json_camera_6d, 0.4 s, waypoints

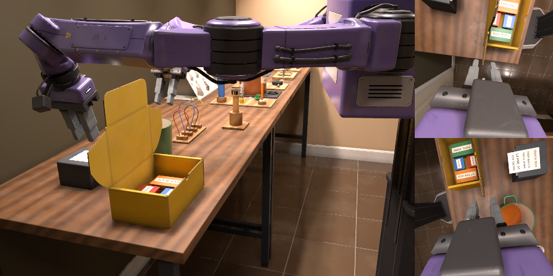R -126 -110 1206, -15 98 -16, -94 -9 32, 28. L -254 -11 862, 14 78 61, 93 11 -36, 25. Base. Camera 508, -3 -94 -33
{"right": {"position": [-0.126, -0.110, 1.206], "rotation": [-0.295, -0.194, -0.936, -0.944, -0.094, 0.317], "gripper": 0.028}, "left": {"position": [-0.254, -0.011, 0.862], "rotation": [0.345, -0.617, 0.707, 0.927, 0.109, -0.358], "gripper": 0.025}, "base": [0.000, 0.000, 0.000]}

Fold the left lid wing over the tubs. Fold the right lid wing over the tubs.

{"right": {"position": [-0.134, -0.058, 1.198], "rotation": [-0.280, -0.193, -0.940, -0.949, -0.089, 0.301], "gripper": 0.018}, "left": {"position": [-0.246, 0.031, 0.896], "rotation": [0.363, -0.616, 0.700, 0.920, 0.115, -0.376], "gripper": 0.015}, "base": [0.000, 0.000, 0.000]}
